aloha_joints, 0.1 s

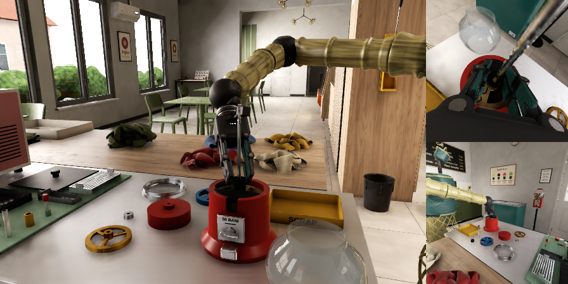R joints 100 57 68 109 -52 -42 -56, 711 -136 176, 4 70 -71, 100 -6 0, 33. Torso joints 677. Base. Camera 903 513 415, -19 -95 -24, -98 20 -2
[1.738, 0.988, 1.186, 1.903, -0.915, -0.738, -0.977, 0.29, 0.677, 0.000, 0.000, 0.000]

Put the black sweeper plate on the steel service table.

[1.779, 0.998, 1.209, 1.913, -0.904, -0.781, -0.942, 0.19, 0.677, 0.000, 0.000, 0.000]
